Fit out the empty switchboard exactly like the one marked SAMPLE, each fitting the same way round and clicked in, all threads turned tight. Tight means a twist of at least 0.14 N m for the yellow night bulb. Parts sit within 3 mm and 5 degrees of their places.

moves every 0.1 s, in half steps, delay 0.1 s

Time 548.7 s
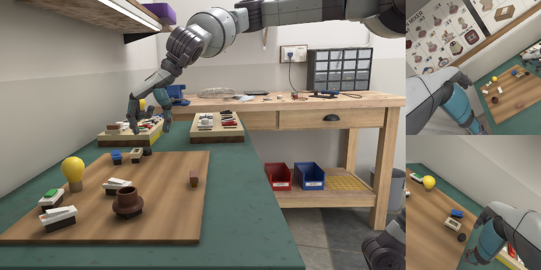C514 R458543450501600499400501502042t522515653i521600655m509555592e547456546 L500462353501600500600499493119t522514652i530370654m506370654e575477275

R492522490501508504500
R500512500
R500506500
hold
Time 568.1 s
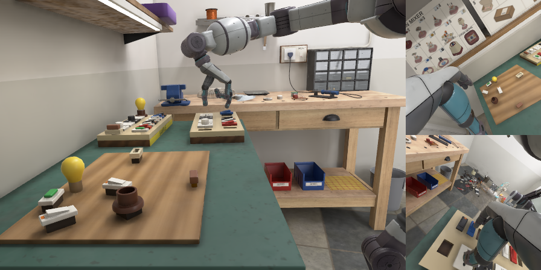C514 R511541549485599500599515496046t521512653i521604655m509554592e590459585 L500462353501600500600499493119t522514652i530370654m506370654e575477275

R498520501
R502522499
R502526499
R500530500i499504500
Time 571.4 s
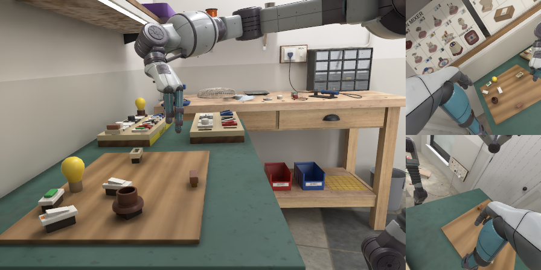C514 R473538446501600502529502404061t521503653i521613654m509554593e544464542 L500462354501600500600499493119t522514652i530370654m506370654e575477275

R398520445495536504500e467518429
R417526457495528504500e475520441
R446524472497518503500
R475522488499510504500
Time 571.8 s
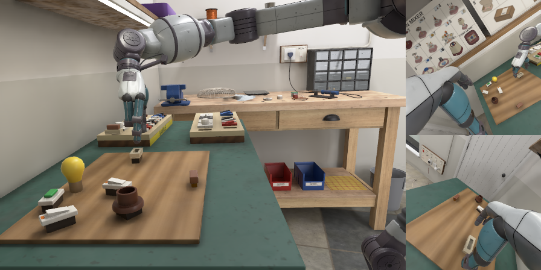C514 R453542435502600499506499400061t521503653i521613654m509554593e537468525 L500462353501600500600499493119t522514652i530370654m506370654e575477275

R490514497
hold
R500504500
hold
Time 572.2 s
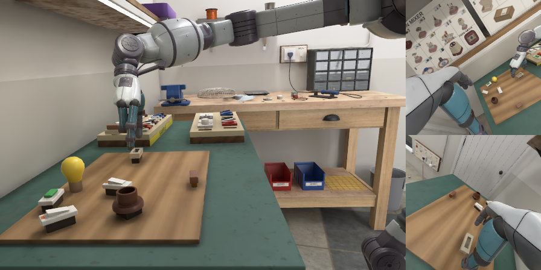C514 R452545434500600499503499400061t521503653i521613654m509554593e536470523 L500462354501600500600499493119t522514652i530370654m506370654e575477275

hold
hold
hold
R501518504t500504500i500495500
R500534506500502500500t500507500i500492500
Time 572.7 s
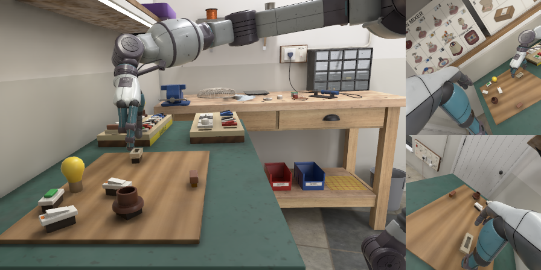C514 R451545434500600499503499400061t521503653i521613654m509554593e536470523 L500462354501600500600499493119t522514652i530370654m506370654e575477275

R500540506t500510500i500489500
R499530503t500511500i500489500
R500520500t500511500i500489500
R502510499t500511500i501490500
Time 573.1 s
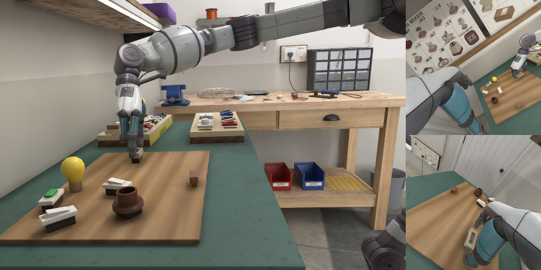C514 R451551435500600499502499400048t521511653i521604654m509554593e536475523 L500462354501600500600499493119t522514652i530370654m506370654e575477275

Rt500510500i500495500
Rt500507500i500496500
R500502500t500501500i500496500
Rt501512498i502484498m500500497
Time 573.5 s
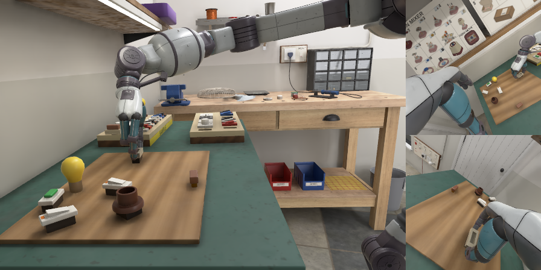C514 R451553435500600499502499400031t521523653i521594655m509554593e536475523 L500462354501600500600499493119t522514652i530370654m506370654e575477275

Rt502523495i504473494m500499496
R501500502t502528493i504471492m500500496
R501488504500502500500t502530493i505469492m500500496e500484506
R505472507500506500500t502529493i504470492m500500496
R515450518500516500500t502528494i504472493m500500496
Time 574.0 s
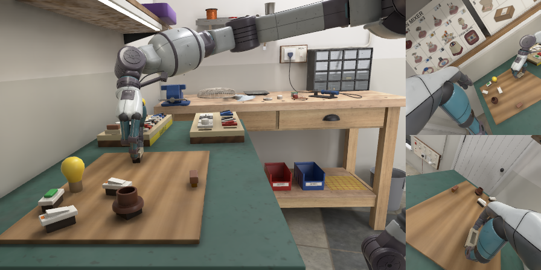C514 R452553435500600499501499400029t521523653i522591654m509554588e536474523 L500462354501600500600499493119t522514652i530370654m506370654e575477275

R530440536500530500500t502526494i504474494m500500496
R547436556500548500500t502525495i504475495m500500496e551422609
R562442569500562500500t502523495i504477495m500500496e567406620
R564462569500562500500t502522495i503477495e567408602
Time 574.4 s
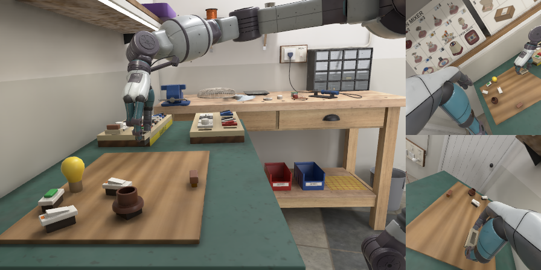C514 R456543440499600500485500401029t521523653i522591654m509554583e543463539 L500462353501600500600499493119t522514652i530370654m506370654e575477275

R559484560498556501500t501520496i502479495m500501498e561420576
R551494556499552498500t501518497i502481496m500502498e554428557
R549498555499550498500e551444550
R550500552499548498500e553480554
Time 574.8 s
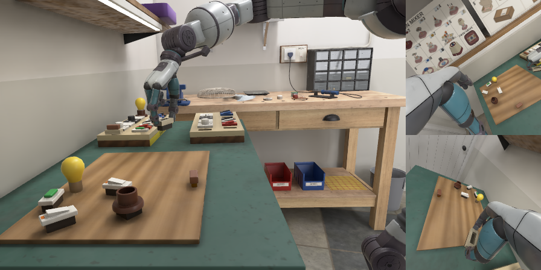C514 R469536454499600500444499417030t521523653i522591655m509555580e556445557 L501462354501600500600499493119t522514652i530370654m506370654e575477275

R553502556499550498500e558524562
R558500562500558500500e567558570
R562498569500564500500e572560568
R566506572500568500500
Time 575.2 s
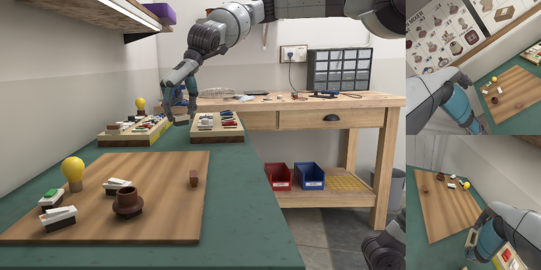C514 R482536468500600499414499448031t521523653i522591655m509556578e569447570 L500462353501600500600499493119t522514652i530370654m506370654e575477275

R563510571503568501500
R554520557503556501500
R540524541502540499500
R521524524503524497500e503508501
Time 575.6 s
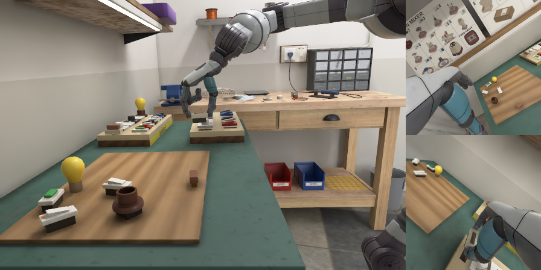C514 R495538482498600498400498493031t521523653i522591655m509556578e582456580 L500462354501600500600499493119t522514652i530370654m506370654e575477275

R508518512e497500499
R501510502502502499500
R500504500
hold
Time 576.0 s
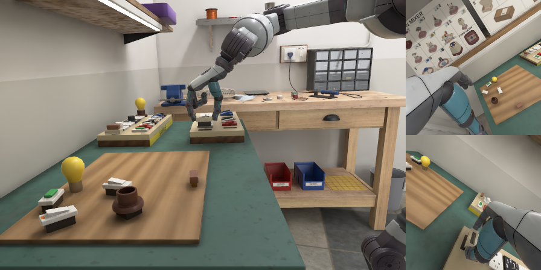C514 R498542486499600499400499503031t521523653i522591655m509556578e583457581 L500462354501600500600499493119t522514652i530370654m506370654e575477275

hold
R500502500
hold
hold
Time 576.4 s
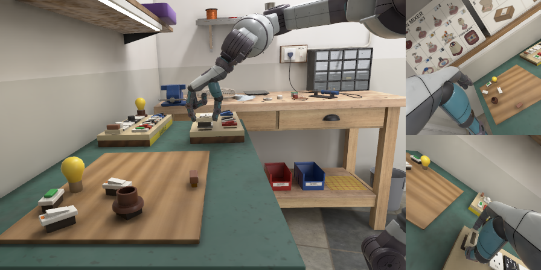C514 R498542486499600499400499503031t521523653i522591655m509556578e583457581 L500462354501600500600499493119t522514652i530370654m506370654e575477275

hold
R500502500492502496500
R503506501476504491500
R502508506469506490500
R500510511472504493500
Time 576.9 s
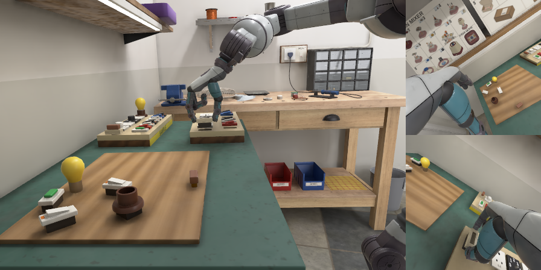C514 R499543485502600492400503505031t521523653i522591655m509556578e585458582 L500462353501600500600499493119t522514652i530370654m506370654e575477275

R498510507482500496500
R498510505
R495506504
R495504504
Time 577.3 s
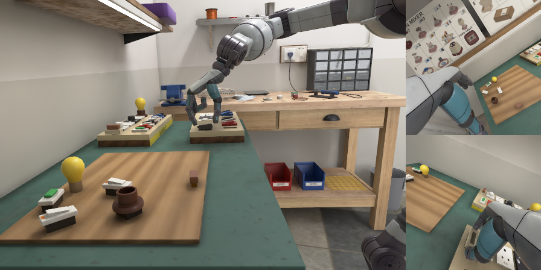C514 R499545486506597478400507505031t521523653i522591655m509556578e590460585 L500462354501600500600499493119t522514652i530370654m506370654e575477275

R496502506
R496502508
R499504503505502502500e492494496
R500506494519502506500
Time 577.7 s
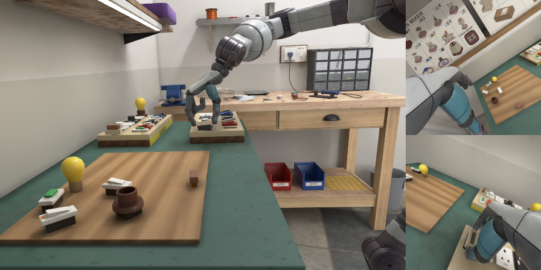C514 R498545487506597478400507505031t521522653i522591654m509556578e590461585 L500462354501600500600499493119t522514652i530370654m506370654e575477275

R502508487526500508500t502520496
R502510487523500507500
R501510491519500506500
R502508493515500505500
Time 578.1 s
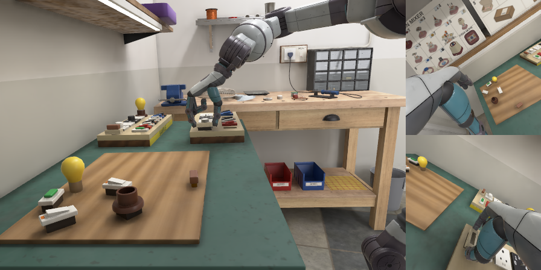C514 R498547486501600492400502506031t521522653i522590654m509556578e585460582 L500462353501600500600499493119t522514652i530370654m506370654e575477275

R502508495t502522496i502481496
R502508495
hold
hold
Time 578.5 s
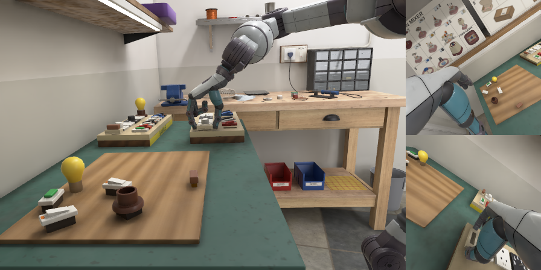C514 R499548485499600499400499507031t521522653i522591654m509556578e581461580 L500462354501600500600499493119t522514652i530370654m506370654e575477275

hold
Rt501511499i501490499
R500500500t500499500i500499500
R500498500i500501500
hold
R500496500t500499500
R500492500i500501500
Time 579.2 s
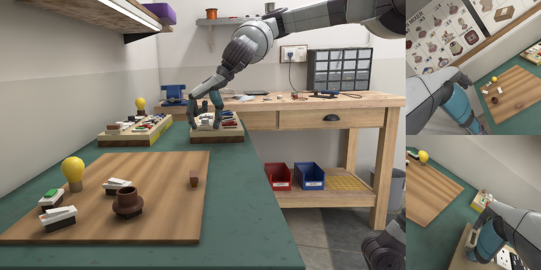C514 R499548485499600499400499506034t521521653i522593655m509556578e581461580 L500462354501600500600499493119t522514652i530370654m506370654e575477275

R500478500t500495500i500505500m500500501
R500466500t501492500i500510500m500499506e503478501
R504464499501500497500i500510500m500500507
R512472498500498494500i500506500m500500507
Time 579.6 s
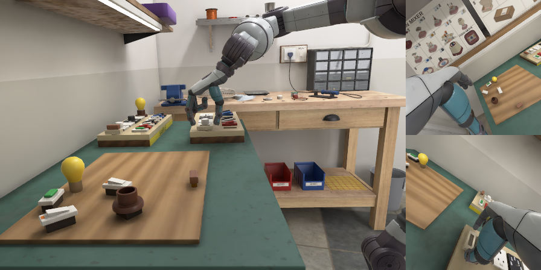C514 R499544485499600499400499506040t521516653i522598655m509556580e582459580 L500462354501600500600499493119t522514652i530370654m506370654e575477275

R533486497500498483500t500499500m500500507
R552494499500498477500m500499506
R550500497500498477500m500499505
R535504498500498483500
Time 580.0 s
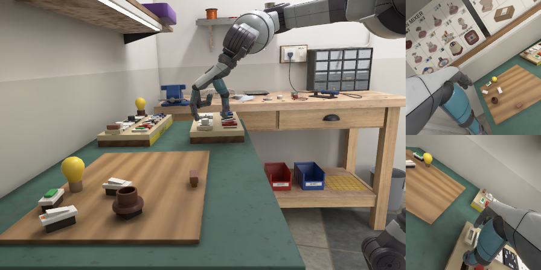C514 R506540484509600499401509505047t522512653i522604655m509555590e583456581 L500462354501600500600499493119t522514652i530370654m506370654e575477275

R518512498501498491500e494494496
R506520500m500500501
R500524500
R498526501
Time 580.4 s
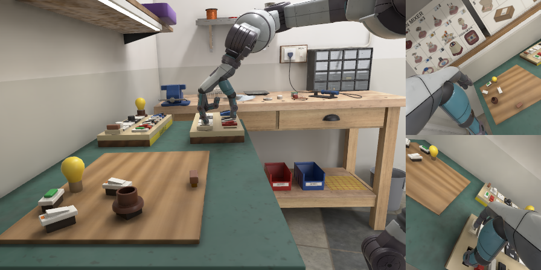C514 R511543484517599500401517504047t521512653i522604655m509554592e583455581 L500462354501600500600499493119t522514652i530370654m506370654e575477275

R500524500
R503524501499500498500
hold
R503520501i500502500
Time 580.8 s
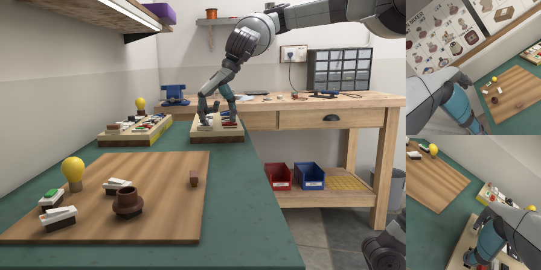C514 R510545484515599499401515504046t521512653i521602654m509554593e583457581 L501462353501600500600499493119t522514652i530370654m506370654e575477275

Ri500503500
hold
R504516501t500502500i501501501
R504510501i501500501
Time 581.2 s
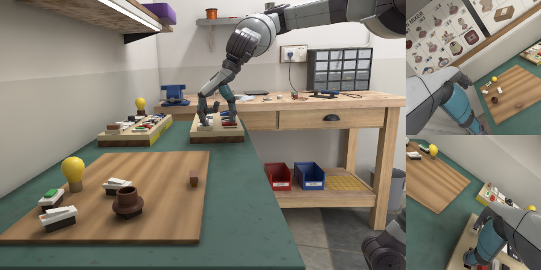C514 R510546484514599499401514504045t522512653i521602654m509554593e583457581 L501462353501600500600499493119t522514652i530370654m506370654e575477275

R503502501t500502500
R502494499
R497484492i501498501
R484472472499502498500e469480479
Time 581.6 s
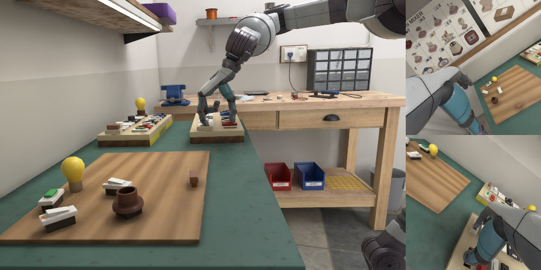C514 R511545484516599499401516504044t522514653i521603655m509554593e583457581 L500462354501600500600499493119t522514652i530370654m506370654e575477275

R471466447500504500500e444476460
R454474417501504504500e416486436
R440490396501506504500i500500499e403498422
R435500387500506506500e397502405
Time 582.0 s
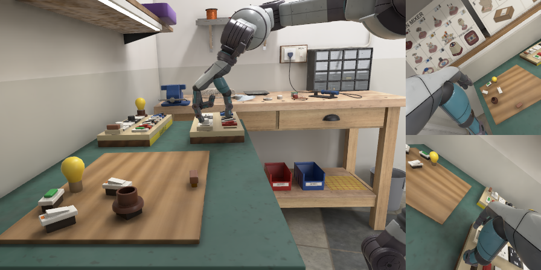C514 R505539474515599499401515507043t522514653i522601655m509554593e572453573 L501462354501600500600499493119t522514652i530370654m506370654e574477275

R434500383500506506500i499501499e400504395
R434502383500508506500e407508391
R434498383501508508500e416508387
R436500383501508508500e426510386
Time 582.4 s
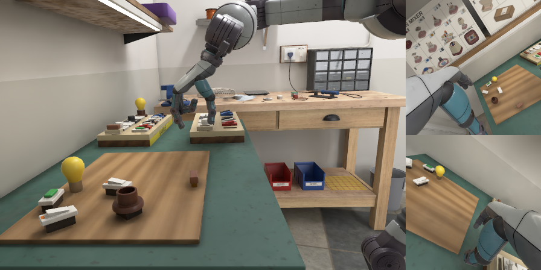C514 R492539452513599499401513511043t521514653i522601654m509554593e551454552 L500462354501600500600499493119t522514652i530370654m506370654e574477275

R434500383501506508500e434510383
R434502383501506508500e441510381
R434504385501508508500e449512378
R434500383501508508500e458512375
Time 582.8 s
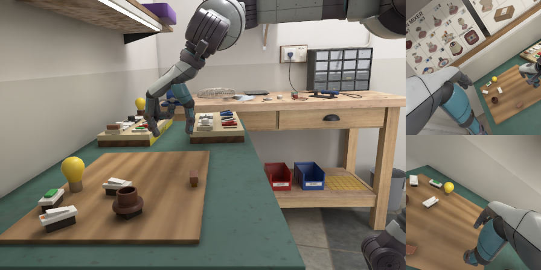C514 R476539424508600499402508517043t521514653i521601654m509555593e536456526 L500462354501600500600499493119t522514652i530370654m506370654e574477275

R434500383501506508500e466514372
R435506387501506510500e472516372
R440514394501508508500e480522376
R448520412501506508500e491524395
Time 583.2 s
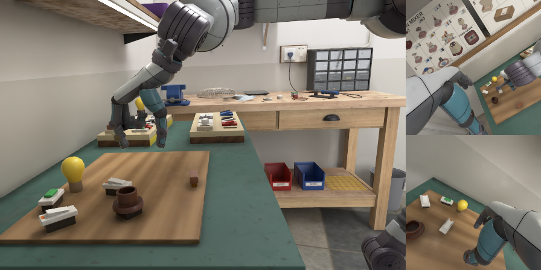C514 R462539399504600500403504522043t521514653i521601654m509555593e528459498 L500462354501600500600499493119t522514652i530370654m506370654e575477275

R460522435501504508500e498522420
R478522467e499518456
R492520488e501514485
R494508502e500504500
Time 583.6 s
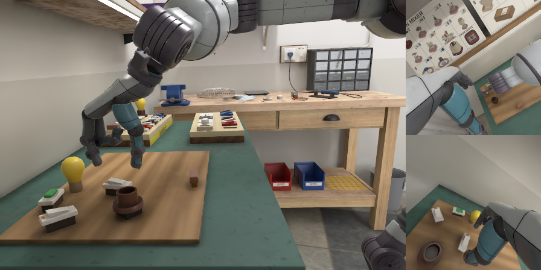C514 R453544384501600500403501526043t521514653i521601654m509555593e527464479 L500462353501600500600499493119t522514652i530370654m506370654e575477275

R499504503
R501504502
hold
hold
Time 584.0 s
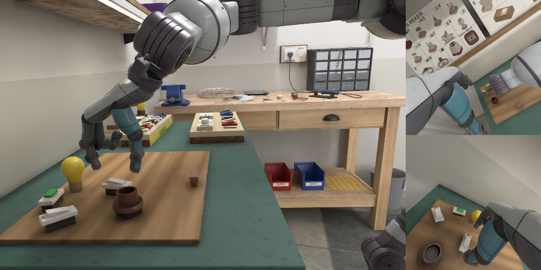C514 R453545384500600500403500526043t521514653i521601654m509555593e527464479 L500462354501600500600499493119t522514652i530370654m506370654e575477275

hold
R501520496498500501500
R504536492498498501500
R504542492
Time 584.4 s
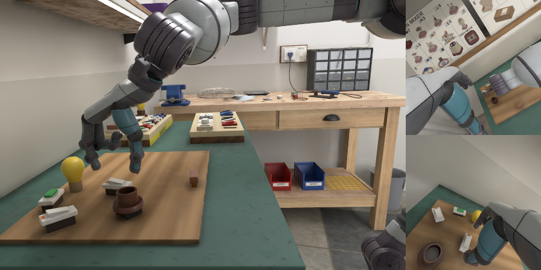C514 R453546384499600500403500526043t521514653i521601654m509555593e527465479 L500462354501600500600499493119t522514652i530370654m506370654e575477275

R502532495
R501522497
R500510500
R501504502
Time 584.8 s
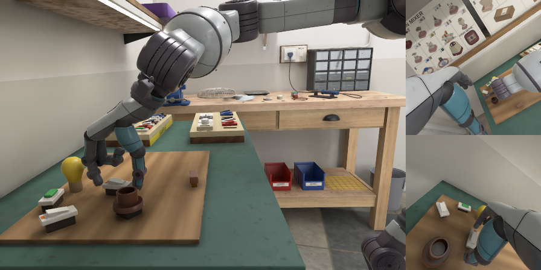C514 R453554383500600499403500525043t521514653i521601654m509555593e527470478 L500462353501600500600499493119t522514652i530370654m506370654e575477275

hold
hold
hold
Rt500502500i500498500
Rt500505500i500494500
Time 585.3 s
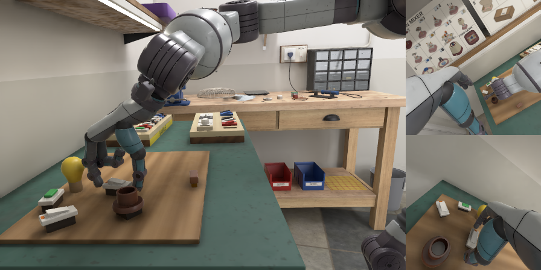C514 R453554383499600499403500525043t521514653i521601654m509555593e527470478 L500462354501600500600499493119t522514652i530370654m506370654e575477275

Rt500508500i501491500
Rt500510500i500495500
Rt500504500i500496500
Rt500498500i500500501
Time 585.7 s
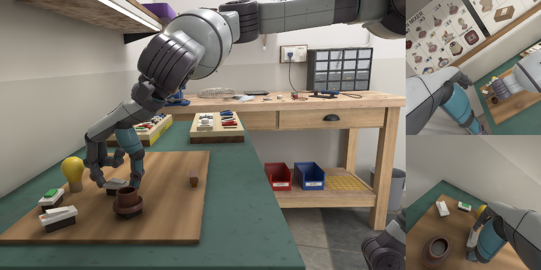C514 R453554383499600499403500525032t521522653i521595654m509555593e527470478 L500462354501600500600499493119t522514652i530370654m506370654e575477275

Rt501508499i502489499m500500498
Rt501521496i503478496m500499496
R500498500t502530493i504471492
R501488502500498500500i504473493m500500496e500484506
R503472509500494500500t503531493i505470493m500500496
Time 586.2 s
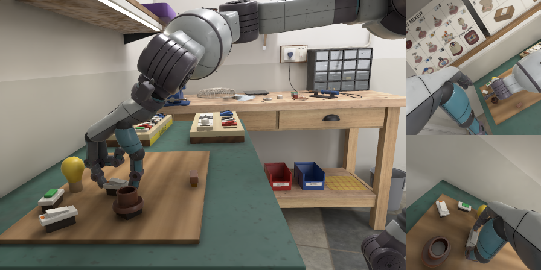C514 R453554383499600499403500525029t521523653i522591654m509554590e527470478 L500462354501600500600499493119t522514652i530370654m506370654e575477275

R512450530500482500500t502530493i504471493m500500496
R523436553500468500500t502528494i503473494m500500496
R533430584499452498500t502525494i503475494m500500496e513444641
R543436604499438498500t502522496i503479496m500500496e529442668
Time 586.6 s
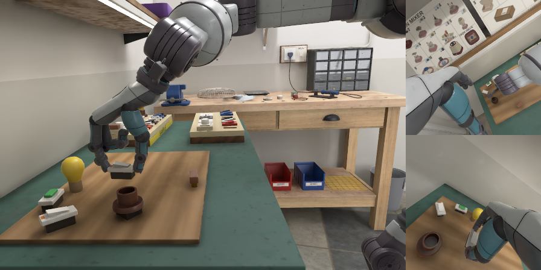C514 R455547387499600500401499516029t521523653i522591655m509554585e527463489 L500462353501600500600499493119t522514652i530370654m506370654e575477275

R549452616499430498500t502520496i503481496m500500496e545456677
R553472621499426496500t502518497i503482497m500501497e557472671
R553488621499426496500i502483497e568480658
R552496618499426496500t501517497m500502499e568456629
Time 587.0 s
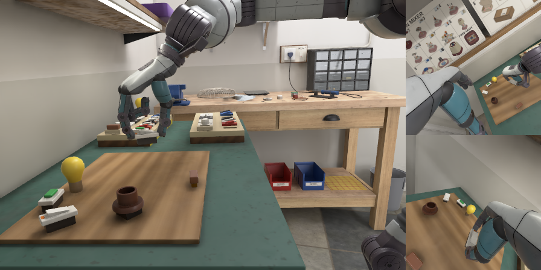C514 R466534412498600500407499463029t522523653i522592655m509554580e536453525 L500462354501600500600499493119t522514652i530370654m506370654e575477275

R544498603499434496500t501516497e561436595
R539498586499446496500i502484497e549448568
R533500577499452496500e545484561
R533500575499452496500e546518564
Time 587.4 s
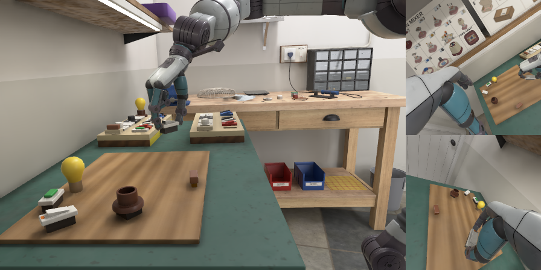C514 R475534432498600500431499428030t522523653i522592655m509556579e549443547 L500462354501600500600499493119t522514652i530370654m506370654e575477275

R533502577499452496500t501518497i502482497
R534502579501452496500
R537500587501448496500t501519497
R542500596499440496500t501518497e544548548
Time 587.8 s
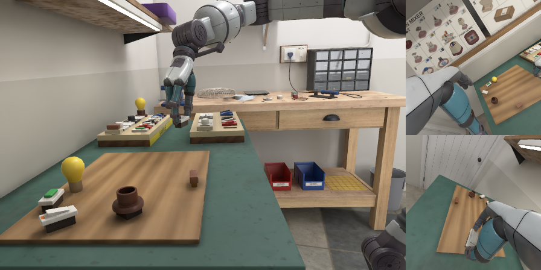C514 R483534448498600500460499408030t522523653i522592655m509556579e559450560 L500462354501600500600499493119t522514652i530370654m506370654e575477275

R545500605499434498500t501517497e542538542
R550500612501428497500i502483497e540530537
R552502619501426496500t501516498e533522529
R553500621501424496500i502484497e529510524
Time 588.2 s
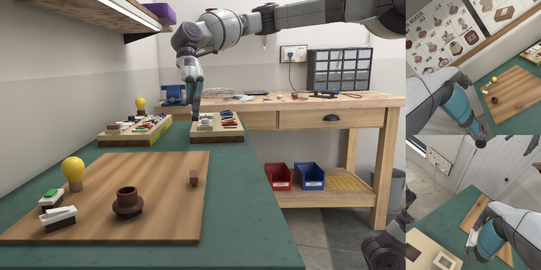C514 R493534472498600499511500401030t522523653i522592655m509556579e569459571 L500462354501600500600499493119t522514652i530370654m506370654e575477275

R553500621501424497500e526504520
R551500622503424497500t501515497e523498517
R553502621503424497500i502485497e520496514
R553502621503424497500e522494515
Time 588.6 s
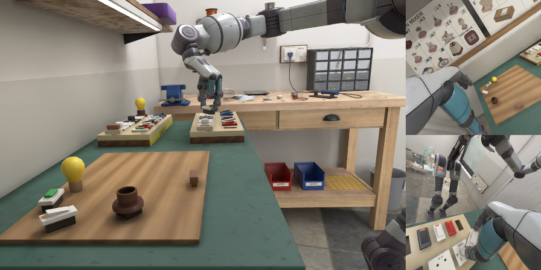C514 R505534498498600498562500421031t522523653i522592655m509556579e576460576 L500462354501600500600499493119t522514652i530370654m506370654e575477275

R553506621503424497500t501516497i502484497e527494518
R552520619505426496500t502519497i503482497e530498519
R547528611506432498500t502521496i503480496e533502520
R539534588504444499500e527506516
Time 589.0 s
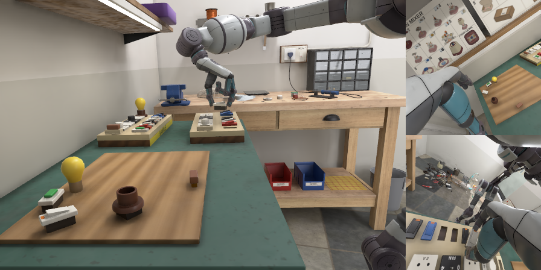C514 R516536524498600497594501466031t522523653i522591655m509556579e583459581 L500462354501600500600499493119t522514652i530370654m506370654e575477275

R528534562503460497500e518506510
R514528533504478499500t501520496i502481496
R505522513504490499500
R501510502
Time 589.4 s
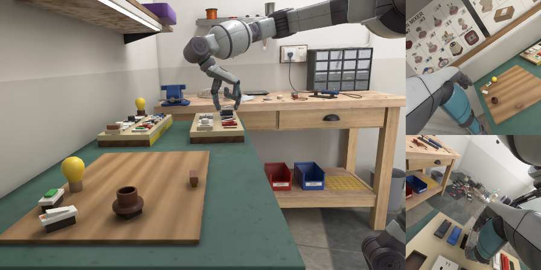C514 R522543538499600498600501495030t522523653i522591655m509556579e589461584 L500462354501600500600499493119t522514652i530370654m506370654e575477275

R500504500
hold
hold
hold
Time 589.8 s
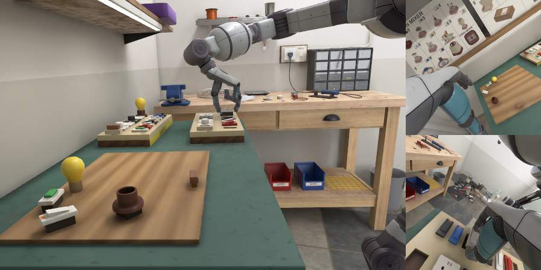C514 R523544538500600499600500497030t521523653i522591655m509556579e588461584 L500462354501600500600499493119t522514652i530370654m506370654e575477275

R498500501514502504500
R497500499531504510500
R498502494533504510500
R500506494526502508500
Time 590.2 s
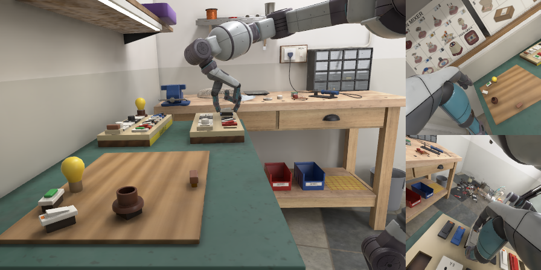C514 R522544539496599509600504496030t521523653i522591655m509556579e587461583 L500462354501600500600499493119t522514652i530370654m506370654e575477275

R502508495514500504500
R503510497
R503508497
R506506494
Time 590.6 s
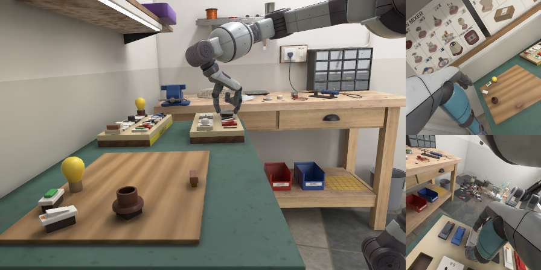C514 R522546538493597521600508496030t521523653i522591655m509556579e585461582 L500462353501600500600499493119t522514652i530370654m506370654e575477275

R506502494
R504502494
R501504502490500497500e503496503
R499506509477500493500
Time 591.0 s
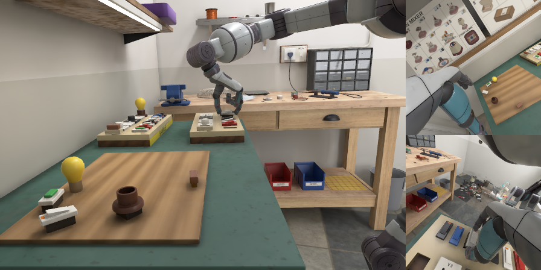C514 R523546537493597521600508496031t522523653i522591655m509556579e585461582 L500462354501600500600499493119t522514652i530370654m506370654e575477275

R498508513471500491500t502522496i503480496
R498510511476500491500
R497512510481500494500
R498512507
